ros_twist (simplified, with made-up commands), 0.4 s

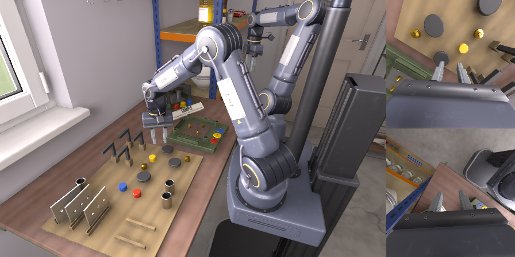R 195 -475 1112, 0 1 -100, -58 81 0, 40. L 467 37 940, 0 -2 -100, 87 49 -1, 31. Base. Camera 112 713 1482, 26 -80 -54, -95 -31 2

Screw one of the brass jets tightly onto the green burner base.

right_twist: {linear: {x: -0.007, y: -0.015, z: 0.003}, angular: {x: 0.00, y: 0.00, z: 0.00}}
right_gripper: {position: 0.040}
left_twist: {linear: {x: 0.022, y: 0.089, z: 0.001}, angular: {x: 0.00, y: -0.02, z: 0.69}}
left_gripper: {position: 0.031}
cmd_vel: {linear: {x: 0.000, y: 0.000}, angular: {z: 0.000}}
